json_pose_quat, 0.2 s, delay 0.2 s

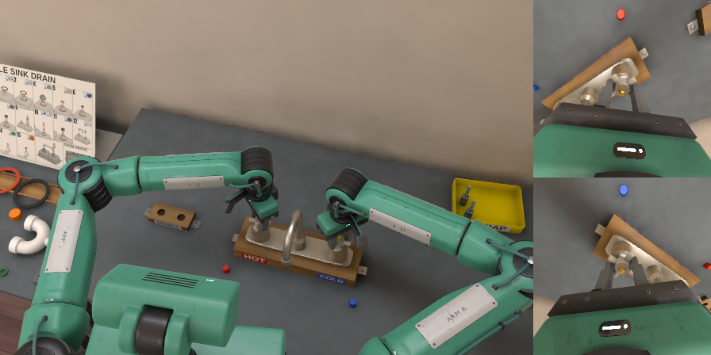R 491 -264 115, 2 1 -100, -54 84 -1, 33. L 533 -68 118, 1 1 -100, 83 56 1, 33. Base. Camera -222 -188 1260, 61 8 -79, 9 -100 -3
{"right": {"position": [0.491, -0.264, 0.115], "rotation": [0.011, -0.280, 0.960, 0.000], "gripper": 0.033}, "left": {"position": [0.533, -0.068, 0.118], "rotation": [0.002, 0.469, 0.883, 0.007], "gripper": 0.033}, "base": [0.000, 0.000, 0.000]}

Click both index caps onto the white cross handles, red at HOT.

{"right": {"position": [0.491, -0.265, 0.116], "rotation": [0.005, -0.279, 0.960, 0.002], "gripper": 0.051}, "left": {"position": [0.535, -0.068, 0.118], "rotation": [-0.001, 0.468, 0.884, 0.005], "gripper": 0.051}}
